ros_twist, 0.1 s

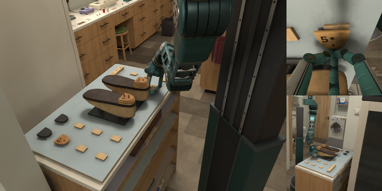R 35 -477 30, 30 17 -94, -18 98 12, 0, tips 0 -8 152, 7 4 152, -7 4 152. Base. Camera 351 427 664, -24 -79 -57, -94 33 -5

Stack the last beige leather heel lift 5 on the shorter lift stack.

twist: {linear: {x: -0.013, y: -0.013, z: -0.002}, angular: {x: 0.00, y: 0.00, z: 0.00}}
gripper: {position: 0.000}
thumb: {thumb_x: 0.000, thumb_y: 0.000, thumb_z: 0.000}
index: {index_x: 0.000, index_y: 0.000, index_z: 0.000}
middle: {middle_x: 0.000, middle_y: 0.000, middle_z: 0.000}
cmd_vel: {linear: {x: 0.000, y: 0.000}, angular: {z: 0.00}}
